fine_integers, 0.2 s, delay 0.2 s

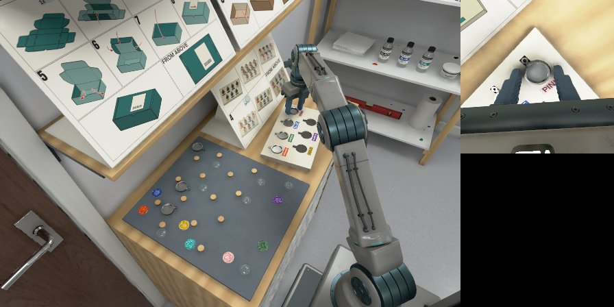R 508 -453 34, 2 1 -100, -48 -87 -2, 45. Base. Camera 219 368 763, 38 -53 -76, -83 -56 -4
50776,-45342,3397,-30307,7830,-263,4535,0,0,0

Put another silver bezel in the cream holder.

50772,-45260,4387,-30301,7831,-253,4375,0,1,1
